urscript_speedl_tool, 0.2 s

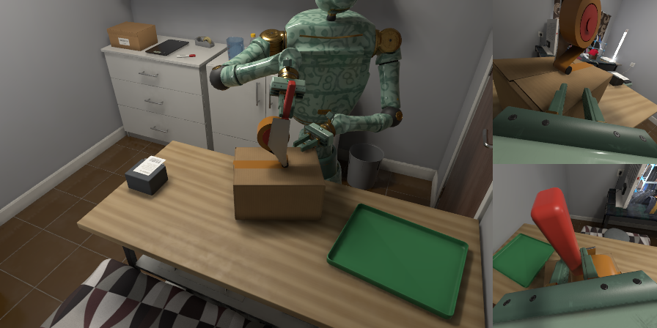R 114 548 1008, -11 51 -85, -99 -15 3, 22. L 184 743 1110, -81 11 -57, -58 -1 82, 30. Base. Camera 919, -1 60 80, 100 2 0

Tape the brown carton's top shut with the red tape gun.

speedl(in_tool([0.027, -0.214, -0.018, -0.17, 0.00, -0.30]), a=5) # right
rq_move(255) # right
speedl(in_tool([0.000, 0.000, 0.000, 0.00, 0.00, 0.00]), a=5) # left
rq_move(185) # left
set_base([0.000, 0.000, 0.00])
